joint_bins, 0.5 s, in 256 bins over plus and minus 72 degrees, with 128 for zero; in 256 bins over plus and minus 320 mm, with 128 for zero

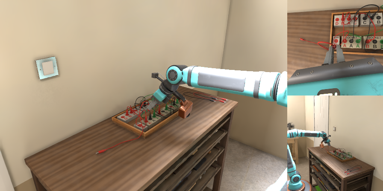R joints -15 -17 113 12 49 160, 582 175 158, 51 30 -81, 50 -87 -1, 10. Base. Camera -187 695 632, 77 -48 -41, -54 -84 -1

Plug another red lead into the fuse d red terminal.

128 128 128 128 128 128 0 128 128 128
